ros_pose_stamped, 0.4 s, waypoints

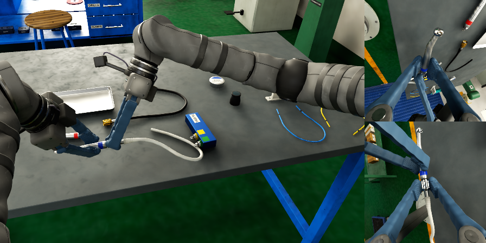R 627 -48 101, 0 60 -80, 69 -58 -44, 16. L 654 -5 101, -3 -55 -84, 74 -57 34, 14. Camera 206 290 588, 44 -64 -63, -80 -60 4
right_pose: {position: {x: 0.6268, y: -0.0484, z: 0.1005}, orientation: {x: -0.880, y: -0.354, z: -0.117, w: 0.295}}
right_gripper: {position: 0.0163}
left_pose: {position: {x: 0.6543, y: -0.0050, z: 0.1012}, orientation: {x: 0.877, y: 0.386, z: -0.131, w: 0.254}}
left_gripper: {position: 0.0136}

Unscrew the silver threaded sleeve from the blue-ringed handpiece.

right_pose: {position: {x: 0.6243, y: -0.0476, z: 0.1016}, orientation: {x: -0.857, y: -0.444, z: -0.261, w: 0.017}}
right_gripper: {position: 0.0004}
left_pose: {position: {x: 0.6549, y: -0.0050, z: 0.1012}, orientation: {x: 0.877, y: 0.387, z: -0.129, w: 0.253}}
left_gripper: {position: 0.0000}
